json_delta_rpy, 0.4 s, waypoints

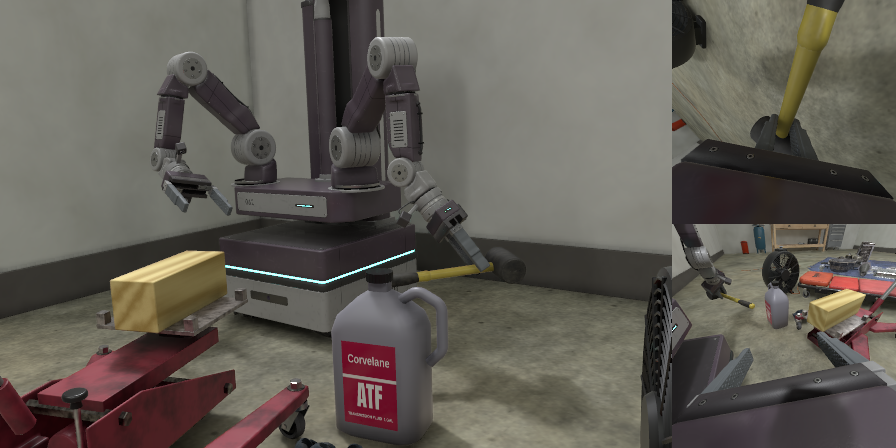R 372 -34 359, 23 88 -41, 97 -16 20, 110. L 155 583 237, -6 65 -76, -64 -61 -46, 22. Camera 1341 1178 560, -76 -63 -17, -63 77 -5

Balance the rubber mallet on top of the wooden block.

{"right": {"position": {"x": 0.0, "y": -0.3, "z": 0.0}, "rotation": {"roll": 0.1, "pitch": 0.0, "yaw": 0.0}}, "left": {"position": {"x": 114.5, "y": -44.5, "z": 88.0}, "rotation": {"roll": 2.1, "pitch": -0.5, "yaw": -26.0}, "grip": 0.00}}
